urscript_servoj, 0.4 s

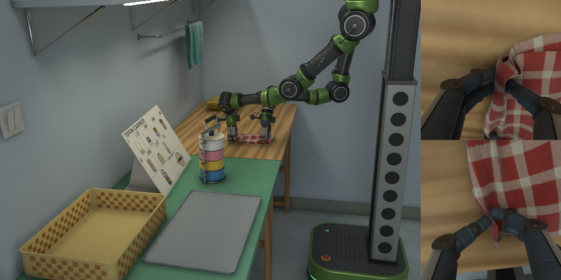R joints -21 4 93 35 -76 112, 485 -1 19, 8 0 -100, -7 -100 -1, 6, tips 0 -7 144, 12 7 147, -12 25 144. L joints -14 38 43 41 -78 97, 638 10 18, -8 -1 -100, -1 -100 1, 3, tips 0 21 144, 12 0 145, -12 1 145. Torso joints 666. Base. Camera 175 2124 787, 25 -91 -33, -97 -26 -4
servoj([-0.3748, 0.0681, 1.6289, 0.6107, -1.3271, 1.9497]) # right
rq_move(243) # right
set_thumb([0.000, -0.007, 0.144]) # right
set_index([0.012, 0.007, 0.147]) # right
set_middle([-0.012, 0.025, 0.144]) # right
servoj([-0.2358, 0.6609, 0.7428, 0.7218, -1.3550, 1.6848]) # left
rq_move(248) # left
set_thumb([0.000, 0.021, 0.144]) # left
set_index([0.012, 0.000, 0.145]) # left
set_middle([-0.012, 0.001, 0.145]) # left
set_torso([0.666])
set_base([0.000, 0.000, 0.0000])

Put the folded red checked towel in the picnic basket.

servoj([-0.3614, 0.0617, 1.6599, 0.6126, -1.3580, 1.9551]) # right
rq_move(255) # right
set_thumb([0.000, 0.008, 0.136]) # right
set_index([0.012, -0.009, 0.140]) # right
set_middle([-0.012, 0.021, 0.144]) # right
servoj([-0.2455, 0.6498, 0.7910, 0.7118, -1.3769, 1.7202]) # left
rq_move(255) # left
set_thumb([0.000, 0.007, 0.139]) # left
set_index([0.012, 0.010, 0.140]) # left
set_middle([-0.012, 0.012, 0.140]) # left
set_base([0.000, 0.000, 0.0004])
